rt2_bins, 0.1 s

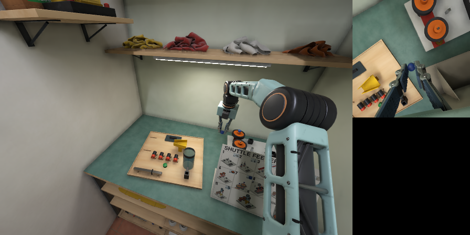R 668 103 255, 13 -3 -99, -18 -98 0, 19. Base. Camera 3 165 756, 78 28 -56, 33 -94 0

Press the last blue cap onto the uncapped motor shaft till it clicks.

0 135 111 125 128 128 128 255 128 128 128
